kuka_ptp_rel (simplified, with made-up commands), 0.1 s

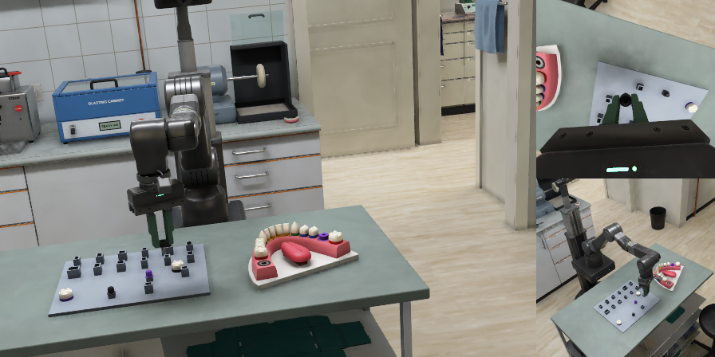R joints 1 56 27 0 96 -23, 755 -81 1005, 0 0 -100, 37 -93 0, 20. Torso joints 377. Base. Camera 2191 44 1567, -95 7 -30, 10 99 -8

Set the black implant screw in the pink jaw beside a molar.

PTP_REL {A1 -2.02, A2 -0.40, A3 0.62, A4 -0.06, A5 -0.24, A6 0.06}
GRIP(0.0)
